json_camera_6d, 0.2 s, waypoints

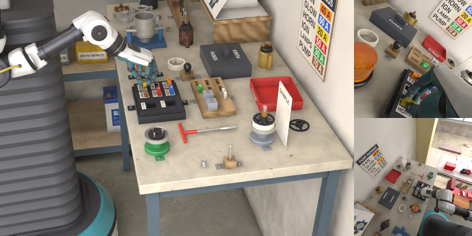R -99 -111 1651, 10 81 58, 98 -18 7, 2, tips 14 39 123, 23 56 125, 6 56 125, -10 43 56, -22 42 51. Base. Camera 895, -1 -83 -56
{"arm": {"position": [-0.099, -0.111, 1.651], "rotation": [-0.162, -0.562, 0.811, 0.982, -0.175, 0.075], "gripper": 0.002, "thumb": [0.014, 0.039, 0.123], "index": [0.023, 0.056, 0.125], "middle": [0.006, 0.056, 0.125], "ring": [-0.010, 0.043, 0.056], "little": [-0.022, 0.042, 0.051]}, "base": [0.000, 0.000, 0.000]}

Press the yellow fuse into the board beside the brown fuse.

{"arm": {"position": [-0.102, -0.093, 1.663], "rotation": [-0.161, -0.563, 0.811, 0.983, -0.165, 0.081], "gripper": 0.000, "thumb": [0.024, 0.087, 0.089], "index": [0.017, 0.026, 0.108], "middle": [0.004, 0.030, 0.108], "ring": [-0.011, 0.042, 0.056], "little": [-0.022, 0.042, 0.051]}, "base": [0.000, 0.000, 0.000]}
